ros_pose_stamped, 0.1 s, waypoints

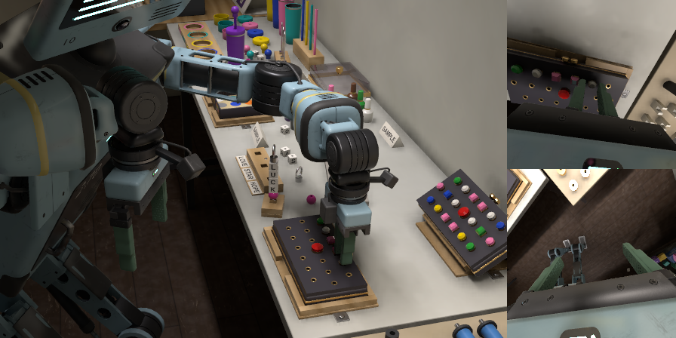R 332 -315 260, 0 0 -100, 0 -100 0, 110. L 585 -23 66, -1 0 -100, 44 -90 0, 23. Base. Camera 670 -1060 827, -21 84 -50, 97 24 0
right_pose: {position: {x: 0.3319, y: -0.3145, z: 0.2599}, orientation: {x: -1.000, y: 0.000, z: 0.000, w: 0.000}}
right_gripper: {position: 0.1100}
left_pose: {position: {x: 0.5849, y: -0.0226, z: 0.0657}, orientation: {x: -0.974, y: -0.228, z: 0.002, w: 0.001}}
left_gripper: {position: 0.0229}
base: {forward: 0.0000, left: 0.0000, turn_left: 0.000}

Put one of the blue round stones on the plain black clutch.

right_pose: {position: {x: 0.3319, y: -0.3144, z: 0.2599}, orientation: {x: -1.000, y: 0.000, z: 0.000, w: 0.000}}
left_pose: {position: {x: 0.5900, y: -0.0009, z: 0.0757}, orientation: {x: -0.973, y: -0.229, z: 0.003, w: 0.001}}
base: {forward: 0.0000, left: -0.0004, turn_left: 0.000}
